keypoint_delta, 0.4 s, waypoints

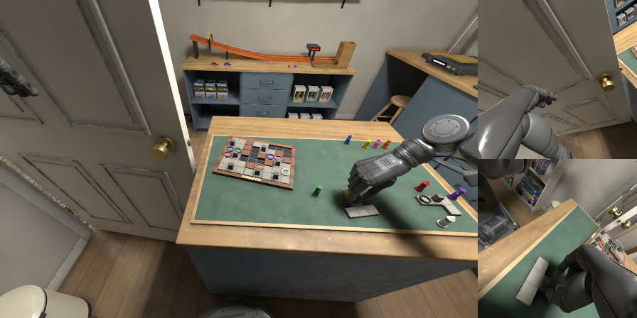R 349 422 285, 0 100 0, -99 0 -13, 10, tips 15 29 124, 16 65 125, 7 44 74, -10 40 66, -22 39 59. L -373 139 258, 0 100 0, 14 0 -99, 96, tips 15 12 123, 21 -106 124, 4 -106 125, -13 -107 122, -28 -104 102. Base. Camera 1330, 1 70 71, 100 -1 0

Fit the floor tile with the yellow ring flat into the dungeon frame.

R501506499491500500507500502t500505500i500493500m499500500r500500500l500500500 L500500500500500500500500500 B500500500
